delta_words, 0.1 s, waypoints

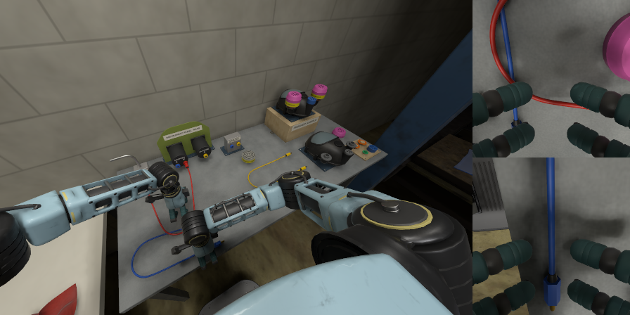R -110 656 155, 0 100 0, -40 0 92, 25, tips 19 -21 109, 19 21 109, -19 20 109, -19 -21 109. L -216 599 283, 0 100 0, -25 0 97, 25, tips 19 21 109, 19 -21 109, -19 -21 109, -19 20 109. Base. Camera 672, 0 73 69, 100 0 0

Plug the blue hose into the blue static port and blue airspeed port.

R down 20 away 1 tipaway 0 open 1t500499500i500501500m500501500r500499500 L up 1 tipaway 0 open 1t500501500i500499500m500499500r500501500 B500500500
